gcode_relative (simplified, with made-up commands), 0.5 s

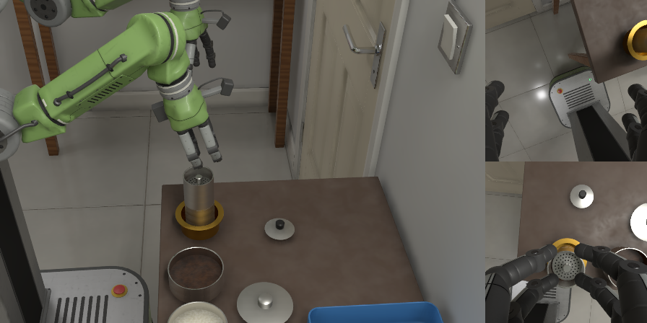R 397 -166 191, 29 3 -96, 11 -99 0, 18, tips 18 -17 147, 18 17 146, -18 17 147, -18 -17 147. L 379 64 213, 5 -12 -99, -38 -92 9, 126, tips 18 74 147, 18 -74 147, -18 -74 147, -18 74 147. Base. Camera 370 -1053 907, 8 76 -64, 100 -9 2

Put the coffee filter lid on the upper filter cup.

T1 G91 G1 X54.5 Y-10.0 Z-22.2 A-0.1 B-0.3 C-1.9 S42.3
T1 M100 (thumb) 0.0 -13.4 -0.1
T1 M100 (index) 0.0 12.4 0.0
T1 M100 (middle) 0.0 12.4 0.0
T1 M100 (ring) 0.0 -12.0 0.0
T2 G91 G1 X-0.3 Y0.0 Z0.1
